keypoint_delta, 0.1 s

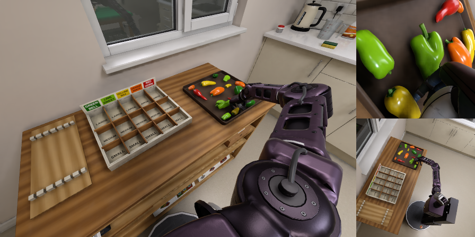R 335 559 557, 40 92 2, -60 24 76, 15, tips 12 19 105, 13 57 105, 5 37 62, -8 34 55, -18 33 50. Base. Head -34 49. Camera 583, 0 75 66, 100 0 0

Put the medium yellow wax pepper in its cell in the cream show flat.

R500496500492504512509497490t501512497i501490497m500500497r500500497l501500498 B500500500
